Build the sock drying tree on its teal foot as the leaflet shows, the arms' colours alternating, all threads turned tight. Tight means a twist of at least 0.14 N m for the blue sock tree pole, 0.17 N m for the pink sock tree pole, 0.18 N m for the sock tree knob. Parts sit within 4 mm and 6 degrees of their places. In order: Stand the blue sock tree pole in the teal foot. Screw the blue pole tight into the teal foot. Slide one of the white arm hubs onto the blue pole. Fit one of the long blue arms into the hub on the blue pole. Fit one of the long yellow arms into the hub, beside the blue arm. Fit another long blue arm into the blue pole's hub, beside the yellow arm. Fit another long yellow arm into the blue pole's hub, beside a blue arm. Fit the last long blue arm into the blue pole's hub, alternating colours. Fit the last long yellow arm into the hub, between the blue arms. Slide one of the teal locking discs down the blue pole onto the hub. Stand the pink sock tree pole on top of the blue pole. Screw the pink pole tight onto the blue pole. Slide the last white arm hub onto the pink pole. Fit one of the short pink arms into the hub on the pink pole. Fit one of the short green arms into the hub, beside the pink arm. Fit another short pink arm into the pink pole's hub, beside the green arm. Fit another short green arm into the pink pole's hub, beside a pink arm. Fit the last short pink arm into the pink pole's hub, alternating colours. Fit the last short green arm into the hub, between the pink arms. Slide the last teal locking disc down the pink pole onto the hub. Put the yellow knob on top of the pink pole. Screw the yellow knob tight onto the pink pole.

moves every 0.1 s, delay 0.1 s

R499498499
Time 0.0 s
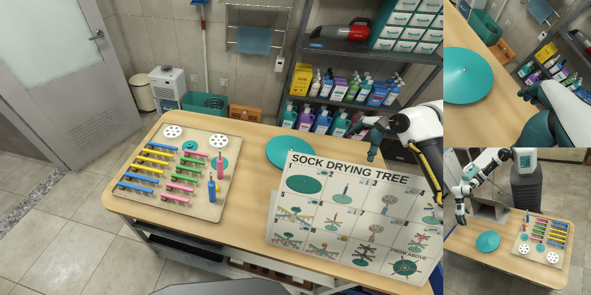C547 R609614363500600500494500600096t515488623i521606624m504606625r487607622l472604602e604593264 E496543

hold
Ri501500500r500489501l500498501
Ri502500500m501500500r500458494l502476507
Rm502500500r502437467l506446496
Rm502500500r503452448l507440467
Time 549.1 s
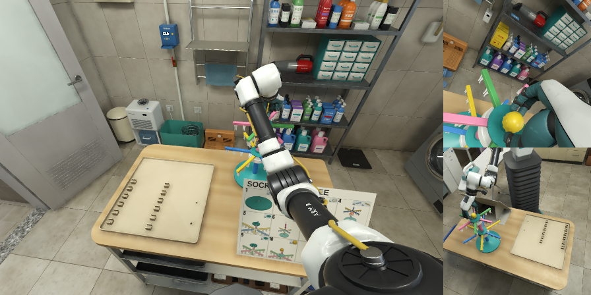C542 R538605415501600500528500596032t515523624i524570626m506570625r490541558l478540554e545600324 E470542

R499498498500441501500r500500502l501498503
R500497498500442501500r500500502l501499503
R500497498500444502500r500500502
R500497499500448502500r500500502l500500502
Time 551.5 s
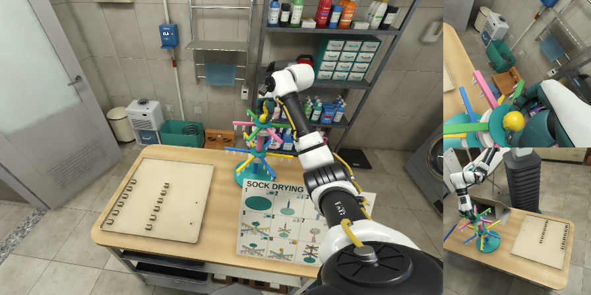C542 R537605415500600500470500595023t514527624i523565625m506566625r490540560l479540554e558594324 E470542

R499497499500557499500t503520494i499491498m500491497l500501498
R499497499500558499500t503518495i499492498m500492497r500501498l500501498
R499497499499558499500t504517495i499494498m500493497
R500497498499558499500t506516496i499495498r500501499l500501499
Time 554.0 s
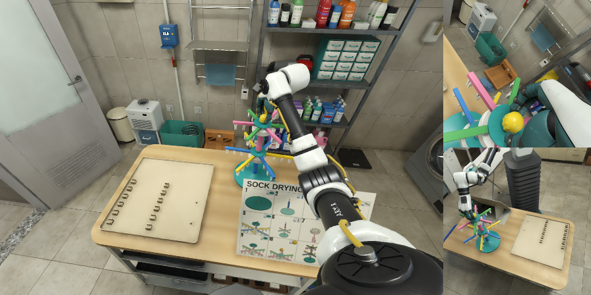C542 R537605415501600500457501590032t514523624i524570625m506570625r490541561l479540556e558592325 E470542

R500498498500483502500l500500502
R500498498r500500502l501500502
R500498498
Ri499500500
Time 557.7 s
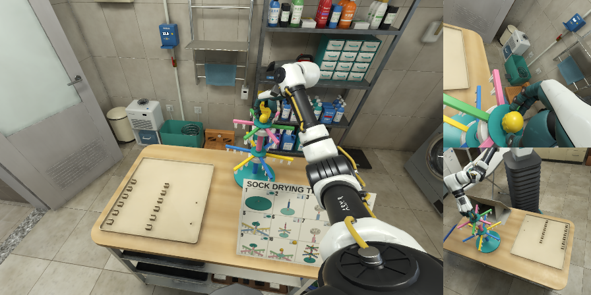C542 R537605415500600500437500577032t512523624i525570625m507570625r490542559l478541553e559590326 E470542

Rr500500504l500500503
Rt501510500i499496500m500491500r500499504l500500503
hold
R500498498500501500500t500499500i500496500m500496500
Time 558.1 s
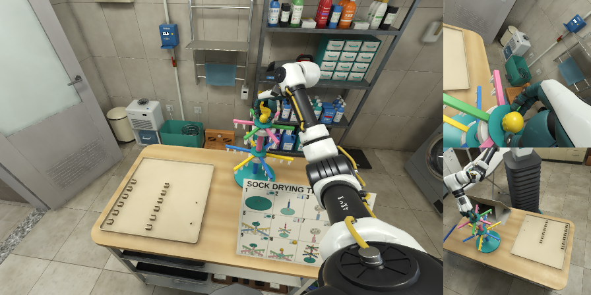C542 R537605416499600500436500577029t515525624i524570625m506568625r490541564l478539558e559590326 E470542

Rt500502499i500499500m500499499l501500500
R500499499500502499500t501515496i499495498m500494497r500500499l501500499
Rt503527492i498490497m500488496r500500497l501500497
R499498498500504500500t504533487i498485495m499484493
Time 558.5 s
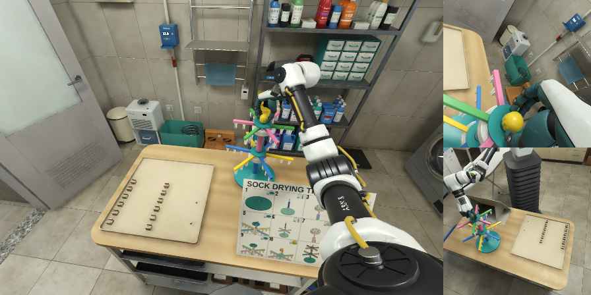C542 R538605416500600500438500578025t515527624i524567625m506566625r490540565l479539559e559590326 E470542

R499498498501507500500r500500497l501500497
R499498498501511500500t504531488r500500497
R499497499500515500500l501501498
R499497499500518500500r500500497l500500498
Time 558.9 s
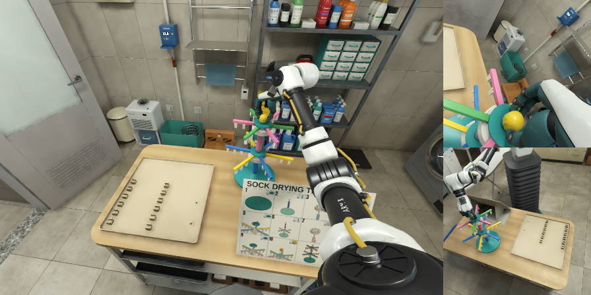C542 R537605415500600501444499583022t514529624i524566625m505565625r490540562l479539556e559592325 E470542

R499498499500520500500
R499498499500519500500t508530488m500485494r500501497l500500498
R499497499500516500500
R499497499500514499500
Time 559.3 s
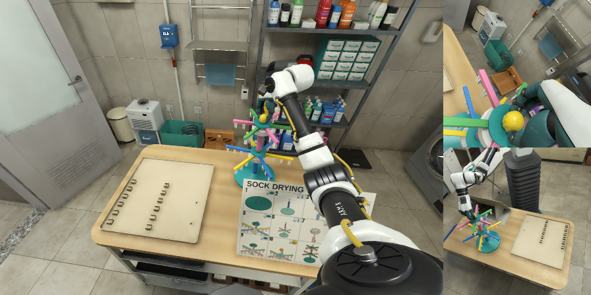C542 R537605415499600500466499594021t510529623i524565625m506564624r490540559l479540553e558595323 E470542

R499497499500513499500t511529489i497487496m500487495r500501499l500501499
R499497499500511499500
Rt513528489r500501499l500501499
Rt514527490r500501499l500501499
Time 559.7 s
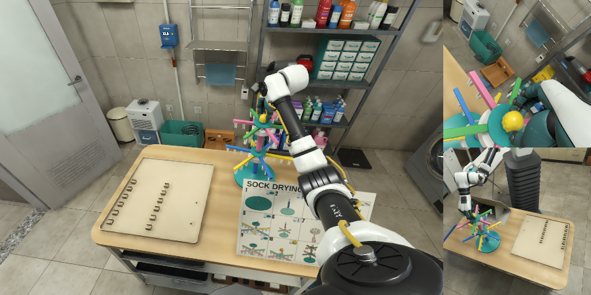C542 R537605416500600500483500599020t509529623i524565625m507564625r490541557l478541552e555597323 E470542

Ri498488496
Rt514527490m499488495r499501499
Rt514527490
R498497498500500500500t509516495i498493498m499493497r500501500
R498497498500497500500t501503500i499499500m500499500r501500500
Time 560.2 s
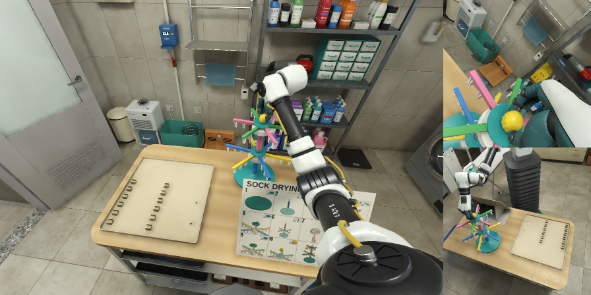C542 R537605416500600500483500599020t510529624i525565625m506564625r490542556l478542551e554597323 E470542

R498497499500490500500t500498500i500502500m501502500
R499498499500479500500t500497500i500504500m501504500
R499498498500470500500t500497500i500504500m500504500
R500497498500466500500i500502500m500503500
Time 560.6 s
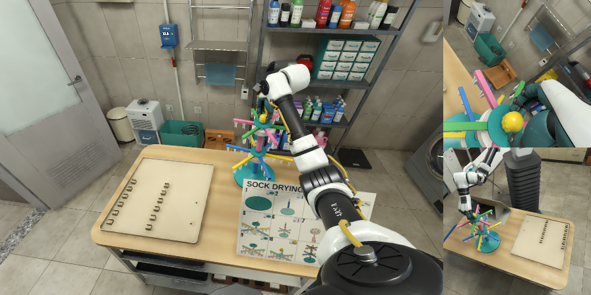C542 R537605416500600500471500596026t509525624i524567625m507566625r491542556l478542551e557595323 E470542

R500497498500470501500i500499500
R500498499500482501500
hold
hold
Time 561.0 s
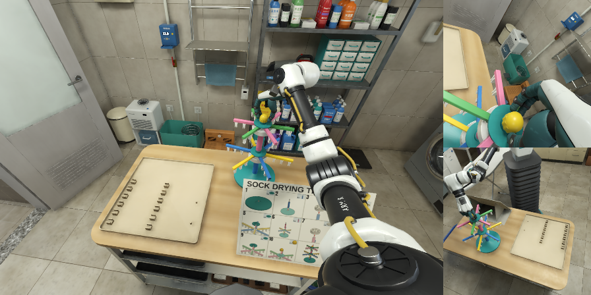C542 R537605416500600500437500578030t509524624i524569625m507569625r491542556l478542551e559590326 E470542

hold
hold
R500498498
R501498498
Rt501499500r500499501l500500501
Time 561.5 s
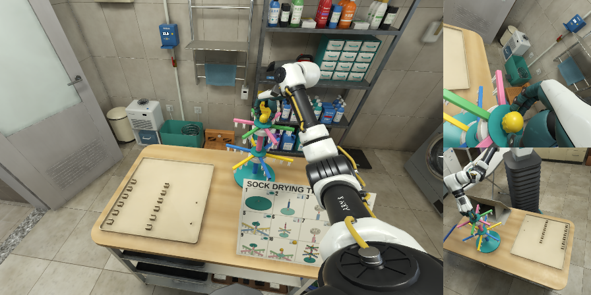C542 R537605416500600500437500577030t509524624i524568625m507569625r491542556l478542551e559590326 E470542

Rt503499500i500501500m500501500r500499504l500499504
Rt503499500
Rr499499504l501498502
Rt502500500r499499504l501499503
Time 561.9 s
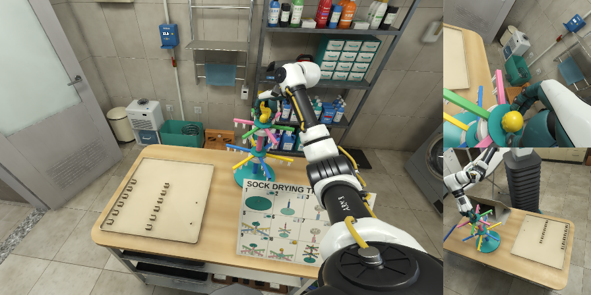C542 R538605416500600500437500577032t512523624i524569625m507570625r491541560l478541555e559590326 E470542

Rt502500500i499501500r500499504l501499503
Rt502505500i499497500m500496500r500500505l500500504
R499498498t502510500i500495500r500500503
R498498498t501504500i500497500m500496500l500500502
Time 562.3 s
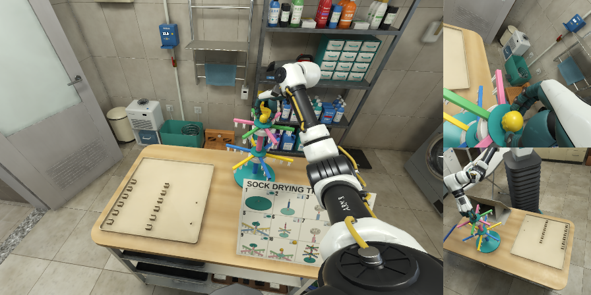C542 R538605415500600500437500577027t514526624i524568625m507568625r490540566l478539559e559590326 E470542

R498498498500501500500i500499500m499499500
Rt502514496i499494499m499494498r500500498l501500499
R499498498500502500500t503527491i498488497m499488496r500500497l501500497
R499498498500503500500t504532488i498485495m500486494r500500497
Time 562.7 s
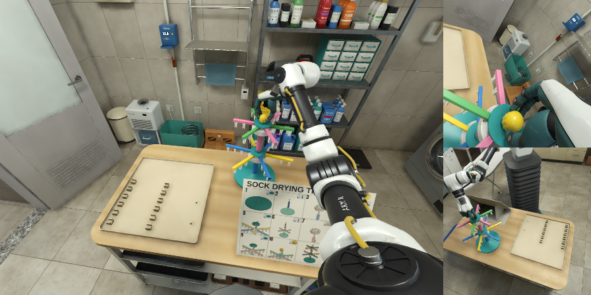C542 R537605415500600500438500578024t514527624i524566625m506566625r490540564l479539558e559590326 E470542

R499497499501506500500r500500497l501500497
R499497499500510500500t504526491i498488496m500487495r500500497
R499497498500515499500t504524492i498489497m499489496r500500497l500500498
R499497498500518499500t505527490i498488496m499487495r500500497l500500498
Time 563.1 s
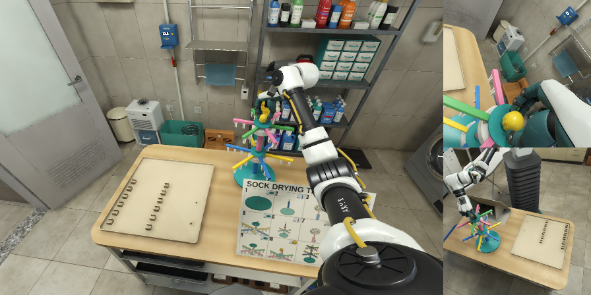C542 R537605415499600500445500584023t513528624i524566625m507566625r490540561l479539555e559591325 E470542

R499497499500520500500t507530489i497487496m499485494l500500498
R500497499500519500500t509531488i497486496r500501497l500501498
R500497499500517500500l500501498
R499497499500514499500t511530489m500488495
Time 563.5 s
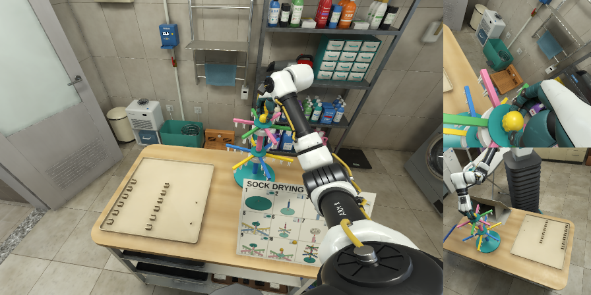C542 R537605415500600500467500595021t510529624i524566625m506564625r490540558l479540553e558594324 E470542

R498497498500513499500t511528489r499501499l500501499
R498497498500511499500
R498497498500507500500t512526491i497488496m499490496r500502499l500501499
Rt514525491
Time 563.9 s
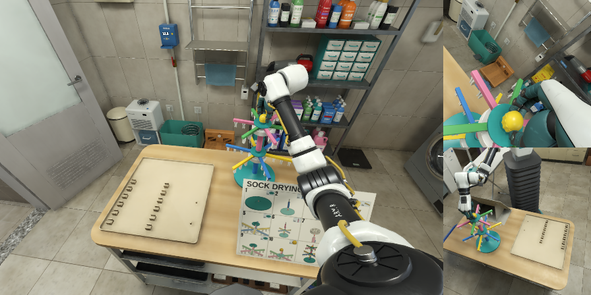C542 R537605415500600500483500599020t508529623i524565625m506564624r490542556l478541551e554597323 E470542

hold
Rt515524491m500491496
Rt513521494i498490497m500492497
R498497499500498500500t505509498i499496499m500497499
R498497498500495500500t500499500i500501500m500501500
R498497498500485500500t500498500i500503500m500503500
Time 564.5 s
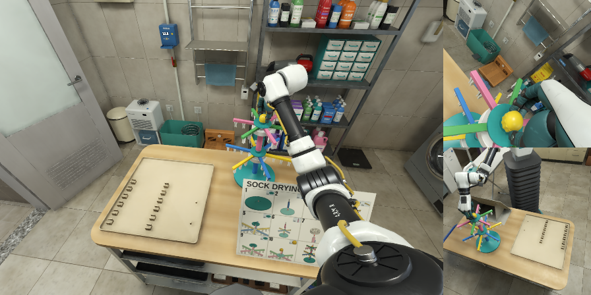C542 R537605415500600500483500599021t509529624i524565625m506564625r490543556l478542551e554597323 E470542

R499497498500474500500t500496500i500505500m500505500
R500497499500467500500
R500497499500466500500i500501500
R500498498501475500500
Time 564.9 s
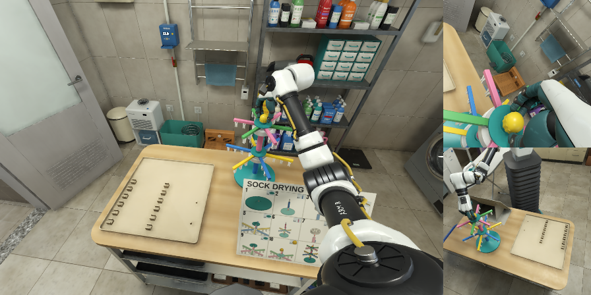C542 R537605416500600500455500589030t508524624i524570625m506569625r490543556l478542551e558593324 E470542

hold
hold
Rt503499500r500500503l500499503
Rt505499500m500501500r500499504
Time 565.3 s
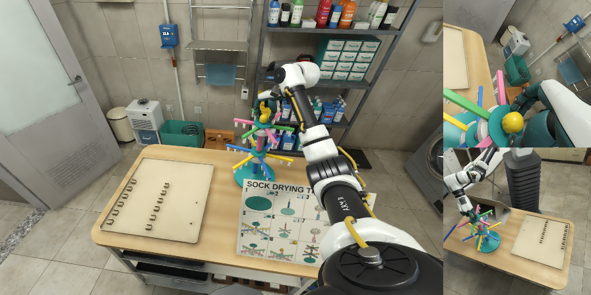C542 R537605415500600501436500577031t508524624i524570625m506569625r490543556l478542551e559590325 E470542

Rt505499500i500501500r500498507l501498506
R500498499t504507501i500496501m500496501r500498508l501498507
Rt502510501m500494501
R500498499500501500500t501504500i500495500l500500502
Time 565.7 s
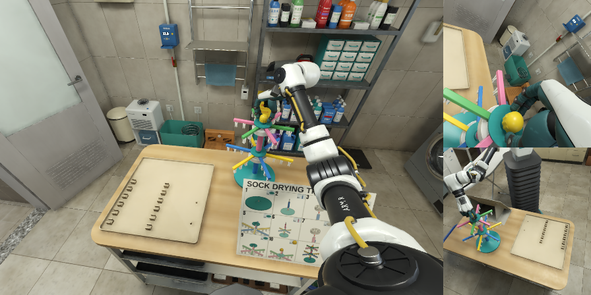C542 R537605415500600501437499577030t514524624i524569626m506569625r490540564l479539557e559590326 E470542

Rm500499499
R499499499500501500500t502514496i499492498m500494497r500500498l500500499
R499498498500502500500t503525492i498487496m500489495r500500497l501500497
R499498498500504500500t504533487i497483494m499485494
